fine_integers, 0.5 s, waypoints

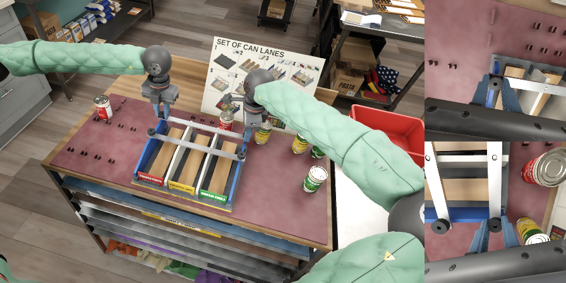R 799 -133 110, 0 0 -100, 90 44 0, 23. L 729 164 111, 0 -1 -100, 20 -98 1, 23. Camera 190 -282 756, 60 27 -75, 48 -87 7
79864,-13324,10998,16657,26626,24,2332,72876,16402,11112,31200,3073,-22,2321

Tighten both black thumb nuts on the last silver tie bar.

79856,-13346,11031,16863,26501,7,4032,72852,16438,11146,31272,2958,36,4021
